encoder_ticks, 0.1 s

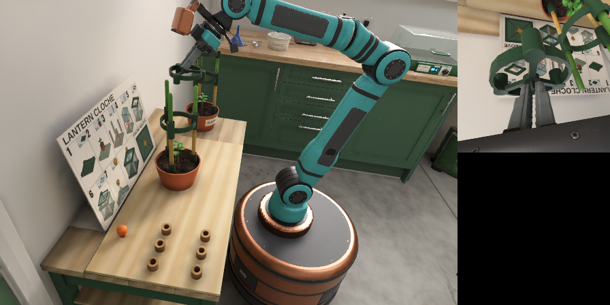R joints -14 -23 103 9 63 -14, 516 146 366, 55 28 -79, -46 89 0, 6. Camera 282 994 675, 7 -81 -58, -98 -15 10
1887,1787,3222,2148,2762,1884,6

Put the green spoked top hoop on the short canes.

1809,1811,3149,2144,2809,1896,0
